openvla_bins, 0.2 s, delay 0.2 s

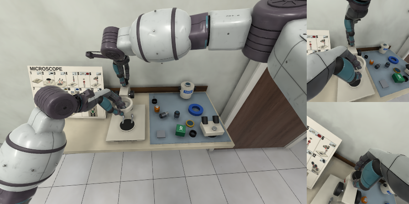R -153 -117 688, 1 73 69, 1 -69 73, 34, tips 19 28 153, 34 83 155, 9 83 154. L -147 39 591, 57 58 58, 6 68 -73, 5, tips 21 -47 153, 33 -73 154, 9 -73 154. Base. Head -3 43. Camera 1351, 0 -73 -68

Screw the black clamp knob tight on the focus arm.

128 129 128 128 87 91 76 128 128 128 128 128 128 128 127 128 128 128 128 128 128 128 0 128 128 128 128 128 128 128 128 128 128 128 128 128 128
